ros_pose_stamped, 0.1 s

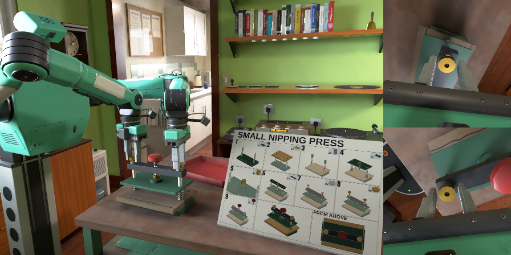R 461 54 157, 0 0 -100, 99 -17 0, 38. L 651 59 160, 0 0 -100, 18 -98 0, 38. Base. Camera 1169 -757 483, -49 85 -21, 87 49 -3
right_pose: {position: {x: 0.4613, y: 0.0540, z: 0.1573}, orientation: {x: -0.763, y: -0.646, z: 0.001, w: 0.000}}
right_gripper: {position: 0.0383}
left_pose: {position: {x: 0.6508, y: 0.0588, z: 0.1601}, orientation: {x: -0.996, y: -0.091, z: 0.001, w: 0.002}}
left_gripper: {position: 0.0384}
base: {forward: 0.0000, left: 0.0000, turn_left: 0.000}

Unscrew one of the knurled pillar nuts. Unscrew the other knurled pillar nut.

right_pose: {position: {x: 0.4611, y: 0.0539, z: 0.1575}, orientation: {x: -0.901, y: -0.434, z: 0.002, w: 0.001}}
left_pose: {position: {x: 0.6509, y: 0.0589, z: 0.1602}, orientation: {x: -0.986, y: 0.165, z: 0.001, w: 0.002}}
base: {forward: 0.0001, left: 0.0000, turn_left: 0.000}
